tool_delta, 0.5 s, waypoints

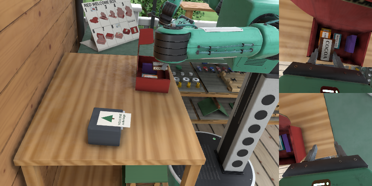R 137 500 1303, -26 97 0, 0 0 100, 60. L 157 488 997, -30 95 0, 1 0 100, 48. Base. Camera 605, 5 55 83, 100 -8 0

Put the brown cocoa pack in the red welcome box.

R500500500500500500500 L517563571499505500490 B500500500
